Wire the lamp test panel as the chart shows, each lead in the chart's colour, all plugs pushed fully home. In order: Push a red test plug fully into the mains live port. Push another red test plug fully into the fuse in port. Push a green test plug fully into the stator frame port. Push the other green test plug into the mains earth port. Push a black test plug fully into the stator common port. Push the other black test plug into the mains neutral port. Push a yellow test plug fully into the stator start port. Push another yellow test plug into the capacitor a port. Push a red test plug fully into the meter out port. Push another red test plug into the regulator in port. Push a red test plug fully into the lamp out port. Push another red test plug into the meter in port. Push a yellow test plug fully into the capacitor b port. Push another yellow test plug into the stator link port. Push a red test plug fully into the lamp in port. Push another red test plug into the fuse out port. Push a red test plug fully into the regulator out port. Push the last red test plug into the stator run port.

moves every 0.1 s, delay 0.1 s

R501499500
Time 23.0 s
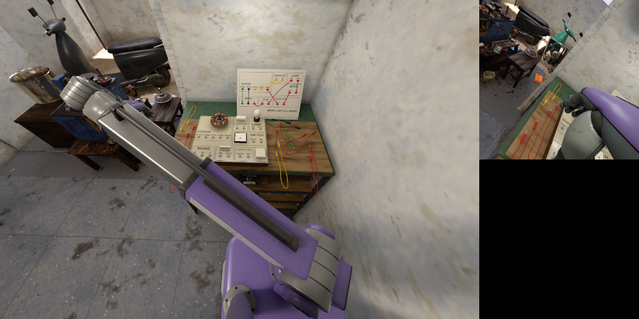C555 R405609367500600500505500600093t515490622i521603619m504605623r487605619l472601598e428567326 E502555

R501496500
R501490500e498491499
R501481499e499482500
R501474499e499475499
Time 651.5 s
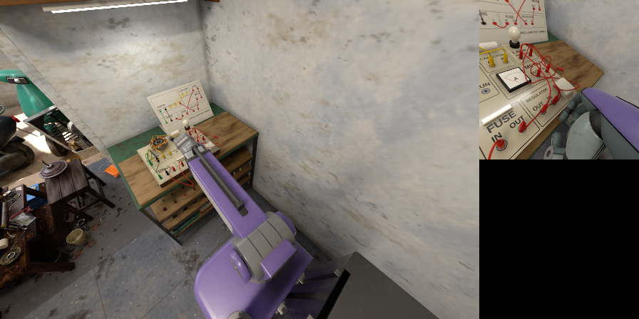C550 R437669399473596494545518588006t517530604i518566605m507536586r492531578l482532570e457617356 E458550

R499496496485475494500
R500499497486475495500
R500502497486475495500
R500505499487477496500
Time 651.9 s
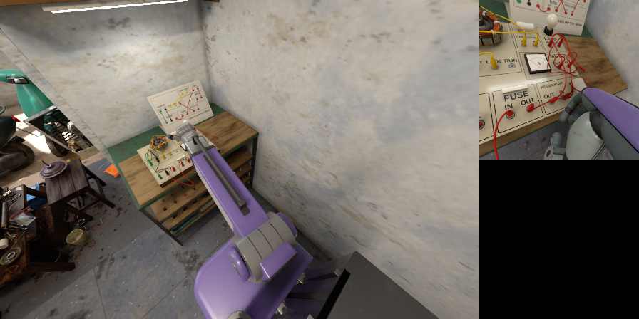C550 R437668397486595470519532593006t517530604i518566605m507536586r492531578l482532570e457613365 E458550

R500506500489481497500
R500507501493487498500
R501507500496493499500
R501505500
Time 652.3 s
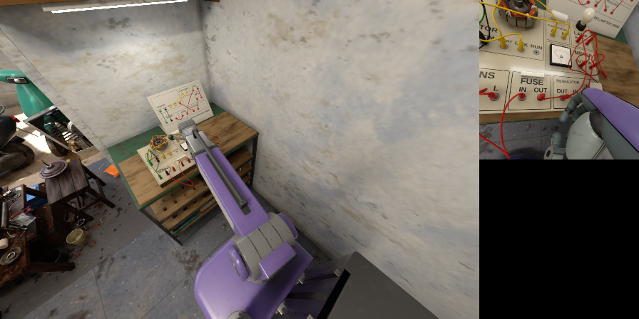C550 R437671396504588453492547588006t517530604i518566605m507536586r492531578l482532570e455614374 E458550

hold
hold
hold
Rt504501501i499504502m499501502
Rt524513503i498522508m499507514r499503507l500500502
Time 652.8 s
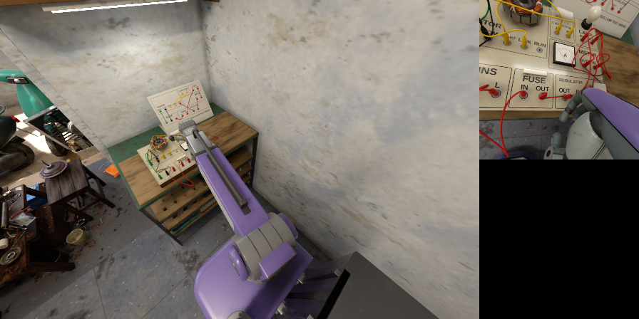C550 R437672396505587452490549587006t517530604i518566605m507536586r492531578l482532570e455615375 E458550

Rt542531496i502549504m496547536r496522529l497505514
Rt543547483i505558493m496586527r493571537l486537532
Rt523554472i507550480m499596499r492596513l479573519
Rt498547471i508525485m502564481r495584485l482578494
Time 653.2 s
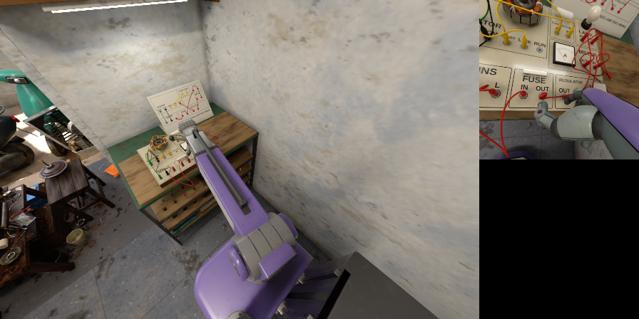C550 R437672396505587452491549587029t565566598i520620607m502600624r486575617l476553597e455615375 E458550

Rt491528481i506513489l487550481
Rt494510492i503503498m501506495l496516490
Rt495497506i502495506m500481512r500496504l498503497
Rt492488515i502487512m501430517r503455523l502483513
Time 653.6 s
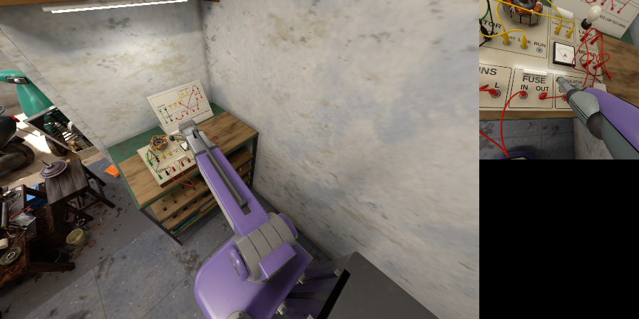C550 R437672396505587452491549587024t561602574i526639594m504642605r482639596l458616585e455615375 E458550

Rt483482518i502478517m501397486r507407507l511444515
Rt476483513i502479514m501412458r508401469l520420490
Rt480488506m501455453r504434450l518434470
Rt489495502i500493504l514468468
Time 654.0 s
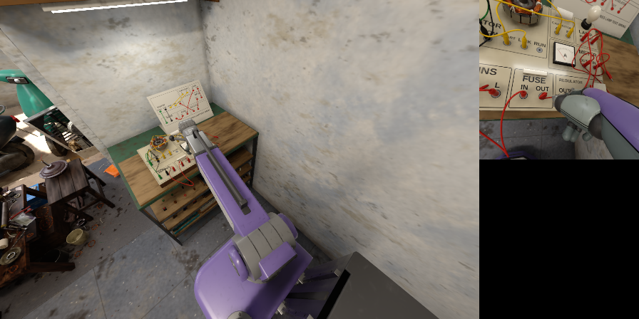C550 R437672396505587452491549587000t539583594i529615613m505534591r489537595l471546594e455615375 E458550

Rt498497500i500497502l506492484
Rt500498501m500499497
R501505499r500500499l501499497
R501514499t500498500
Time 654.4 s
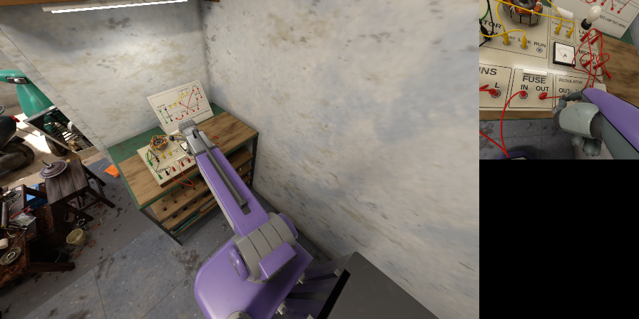C550 R437672396505587452491549587000t533580594i529611616m506529575r492526569l480529570e455615375 E458550

R501520500l502500497
R501518500l502500497
R501512500
R501507500
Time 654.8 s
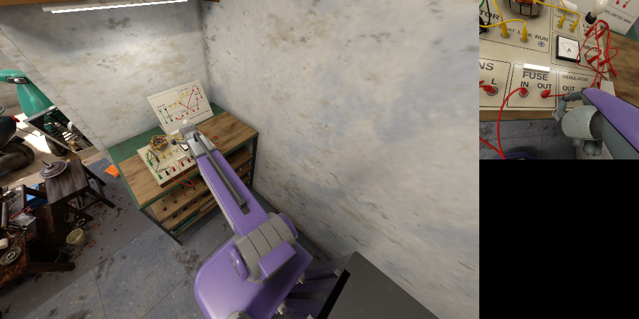C550 R438679396505587451491549587000t533578594i529611616m506529574r492526568l481529567e455621375 E458550

R499504502l501500498
R496501506
R494499509l501500498
R493499511
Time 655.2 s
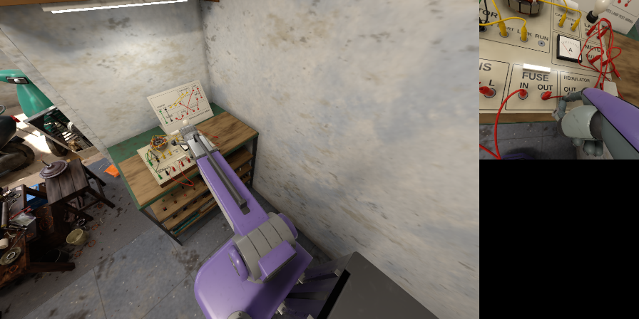C550 R436681397505587452491549587000t533578594i529610616m506529574r492526568l481528565e454622376 E458550

R493499511
R492499510i499501499
R492499510
R492499510i502501499
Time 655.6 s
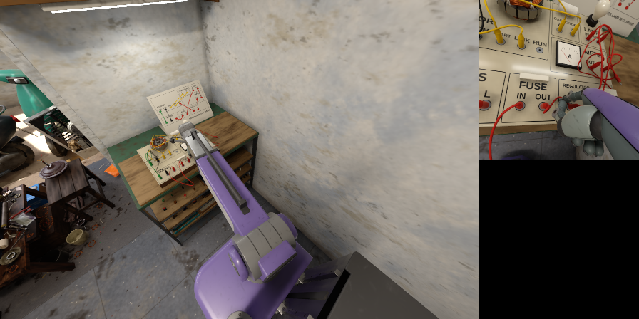C550 R433681402505587451491549587000t533578594i526609616m506529574r492526568l481528565e451622381 E458550

R494498508501499500500i503502499
R499497501i503502499
R503491497
R503482497i501502499
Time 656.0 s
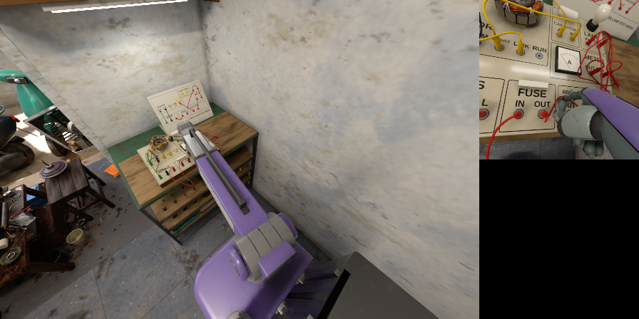C550 R432680404506588452490548587000t533578594i529610615m506529574r492526568l481528565e449622383 E458550

R501474499i500501500
R500470500i499500500
R501476500
R501486500
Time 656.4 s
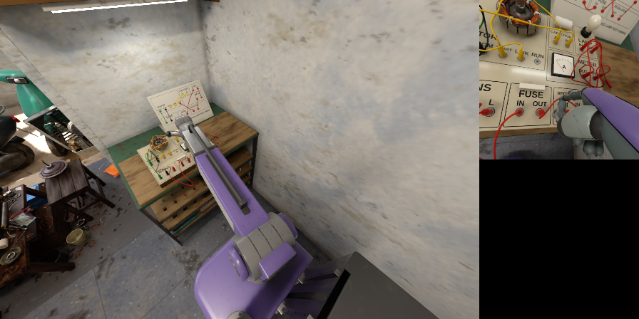C550 R432670403505588452490548587000t533578594i529611615m506529574r492526568l481528565e449615382 E458550

hold
hold
hold
Rt499498503i499499501
Rt498484516i496498502m500501502r500501501
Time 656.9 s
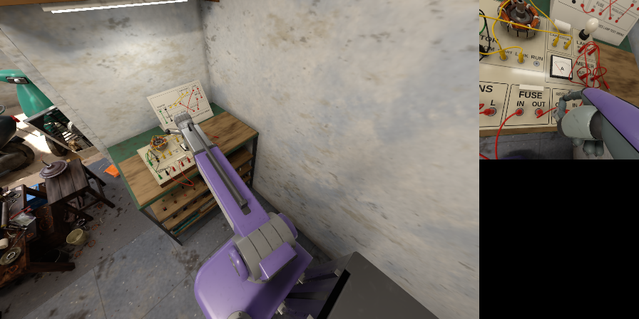C550 R432668403506588452490548587000t533578594i529611615m506529574r492526568l481528565e449612382 E458550

Rt494463526i491496503m500503506r500502503l501501501
Rt488434526i490494503m501505509r500502504l501501502
Rt487436515m501503507r499504507l501503505
Rt488449503i495497501m500504506r500502505
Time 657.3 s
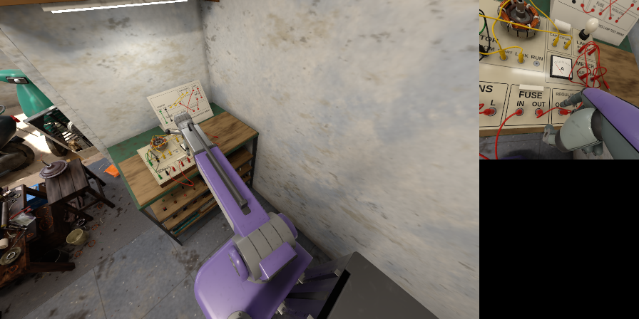C550 R432668403506588452490548587024t525529624i519606618m506532581r492528572l481529566e449612382 E458550

Rt492472497m500503505
Rr500501502
Rl501501501
R501497500500502500500t500502499i500497501r499502502l501501501
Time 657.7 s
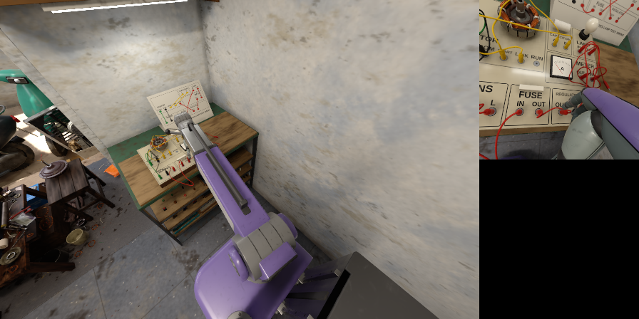C550 R432668403506588452490548587063t515491622i516604618m506536587r492530577l481531570e449612382 E458550

R501493499502504501500t500506500i500494502
R501487499505508502500t500509500i499491503
R502482499507513502500t500510500i499490503
R503479499509518503500t500510497i500490499
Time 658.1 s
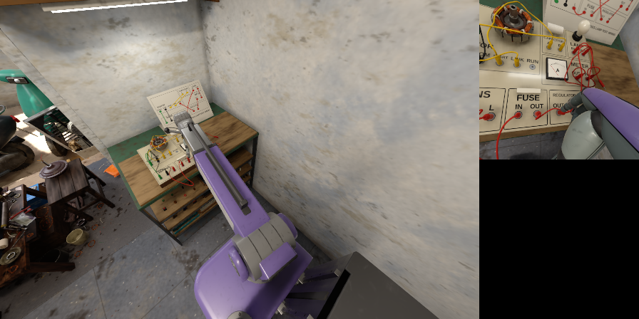C550 R432665404500590456497544590053t515498622i515596621m506536587r491532579l482532570e450610381 E458550

R503478499512522504500t500511490i500490492
R504478499513523505500t500510487i500490486
R507480499514524506500t501509488i501490486
R511486500514524506500t501509492i502490491
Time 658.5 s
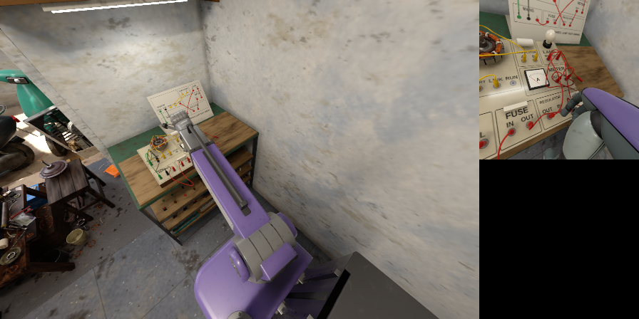C550 R432658404486594470519532593034t515511614i515584614m506536587r491532579l482532570e452604372 E458550

R515494500514524506500t501509494i502490496
R514504500514523506500t501510497i501491499
R511511500515523507500t501510498
R507516500516523507500t501504499i501495499
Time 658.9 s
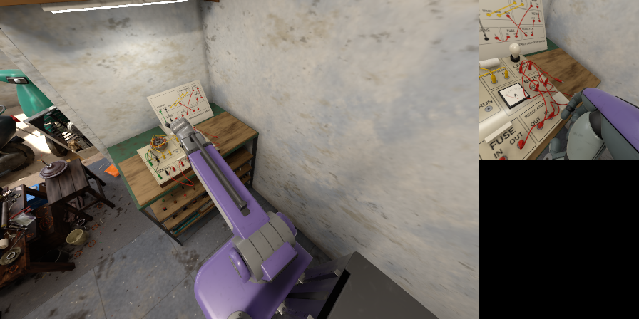C550 R437656405471596500550516585014t517524605i517570606m507536587r491532579l482532570e455606361 E458550

R505519499516523507500
R503519499516522508500t501500500
R502520499517521508500t500501500i500499500
R501521500518521508500t500503500
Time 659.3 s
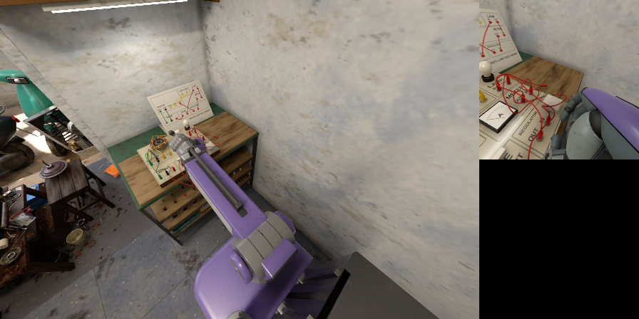C550 R438663406466589530573505568009t518527604i518567605m507536587r491532579l482532570e454617351 E458550

R500523499518521508500t499501499i500497499m500500499r500499499
R500524499517519508500t500501500i500499500m500501500
R501524499515517507500t500501500i500498500
R501522500512513506500i500501501
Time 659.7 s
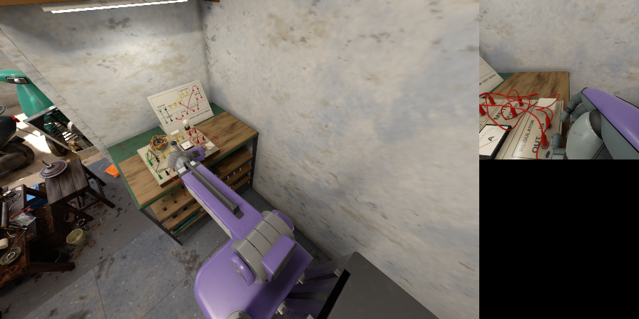C550 R438672407469574560589500546007t517529604i518565604m507536586r491531578l482532570e449631345 E458550

R501518500507508504500
R501512500503504502500
hold
hold
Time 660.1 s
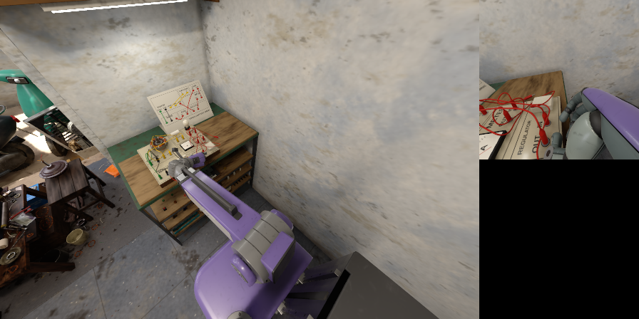C550 R439678407472567569593500537006t518530604i518566605m507537587r491531578l482532570e445641343 E458550

hold
R497505510
R493511520t500501500i500499499
R492514523t500502500i500497499m500499499r500500499
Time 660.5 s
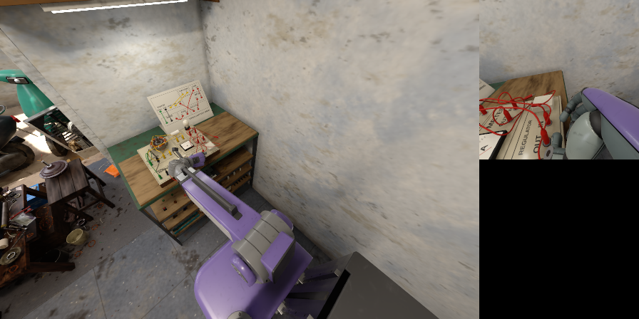C550 R438679409473567569593500537006t518530604i518566605m507537587r491531578l482532570e445642345 E458550

R494511517t500501500i500499500m500499500
R497507511t500502499i500498499m500500499
R498504507t500500501i500501500m500500501
R499502504
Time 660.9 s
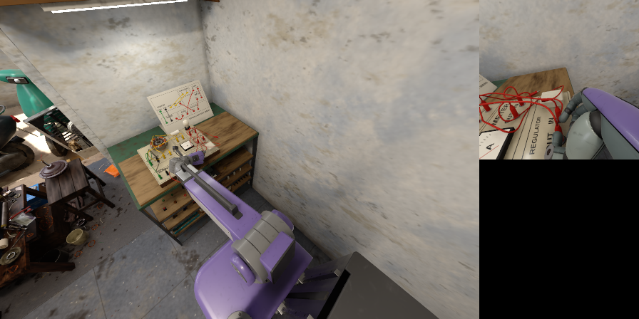C550 R435684416473567569593500537003t518532603i518564604m507536586r491531578l482532570e441646352 E458550

Rt500499501i500501501
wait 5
Rt500502499i500498499
Rt500505499i501495499
hold
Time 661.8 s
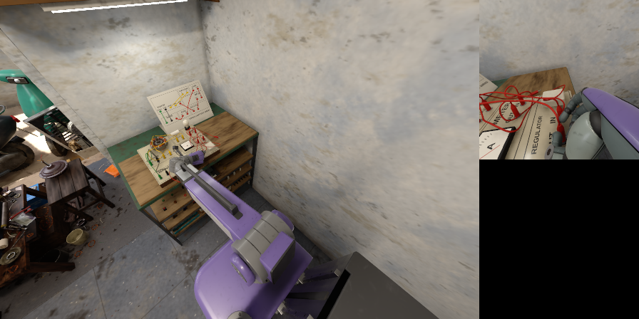C550 R435684417473567569593500537003t518532604i518564605m507536587r491531578l482532570e441647353 E458550

Ri501495499
Ri500495499
Rt500501500
Rt500500499i500498499m500500499
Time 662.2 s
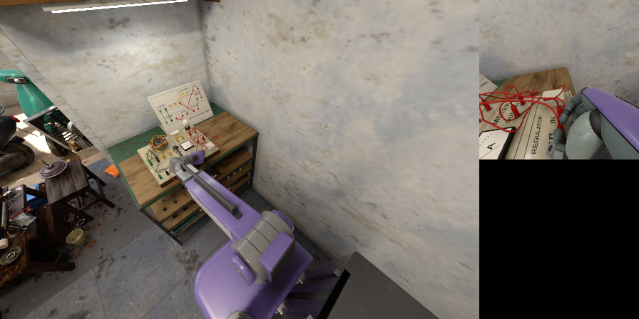C550 R435684417473567569593500537000t518536604i519558604m507536587r491531578l482532570e441647353 E458550

Rt501506496i502493496m500499497r500499497l501500498
Rt502512493i503488492m500498496r500499496l502499496
Rt502515491i503487490m500498496r500499496
Rt501515490i503485489m500498496r500499496l502499496
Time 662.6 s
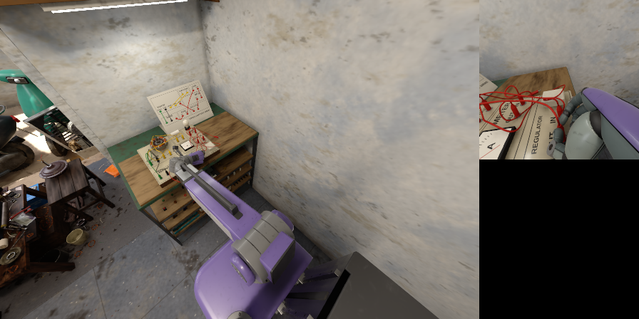C550 R435684417473567569593500537000t518536604i519557603m507535584r491530576l483531567e441647353 E458550

Rt501518489m500498496r500499496l501499496
Rm500498496r500499496l501499496
Rt501518487i504484488m500499496r500499496l501500496
Rm500499496r500499496l501500497
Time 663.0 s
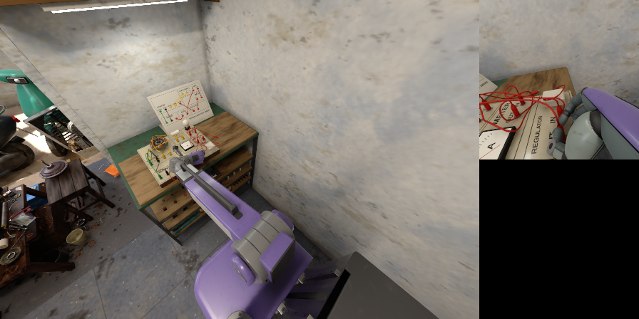C550 R435684417472567569593500537000t519537604i519557603m507532579r491529572l483530562e441647353 E458550

Rm500499496r500499496l501500498
Rm500499496r500499496l500500498
R501501500
Rm500500497r500500496l500501499
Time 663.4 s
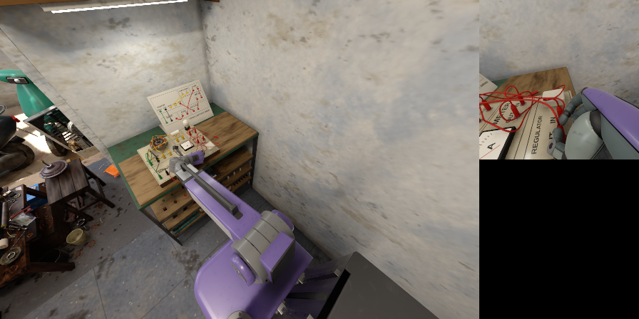C550 R435684417472567569593500537000t519537604i519557603m507531574r492528568l483530558e441647353 E458550

R502502500
R501503500
R501503500t500519486i504484489m500501498r500500497
R500503500
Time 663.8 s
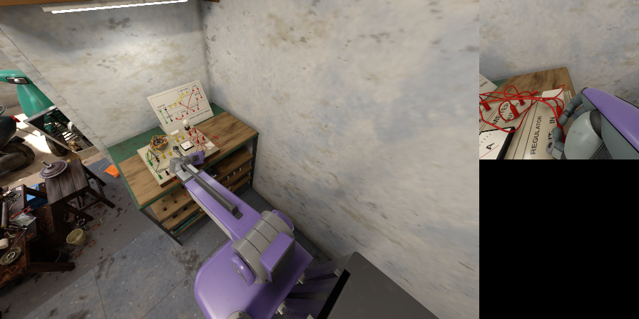C550 R435685417473567569593500537000t520537605i519556602m507531572r492528566l483531557e441647353 E458550

R500504501
R500504501
R501504500
R501504500
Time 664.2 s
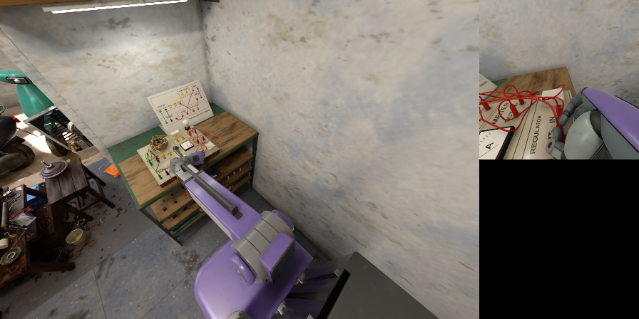C549 R434686422472567569593500538000t520537605i519556603m507532570r492528565l483531557e440648358 E458550

R500505500
R500506500
R500507500
hold
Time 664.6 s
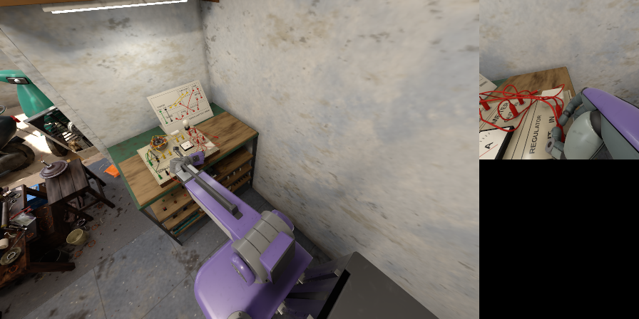C549 R434686422472567569592500538000t521537605i519556602m507532570r492528565l483531557e440649358 E458550

Rt499518487i504484489m500500499r500501498l501500500
R500506501
R499506502
R499506501
R500506499
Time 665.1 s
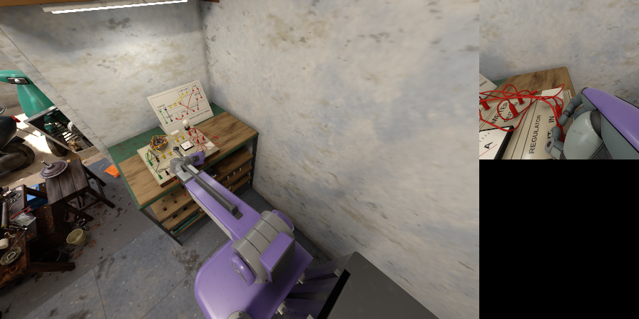C549 R434686422472567569592500538000t522537604i519555602m507532570r492529564l483531556e440649358 E458550

hold
R500506500
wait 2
R499503501
R499500501
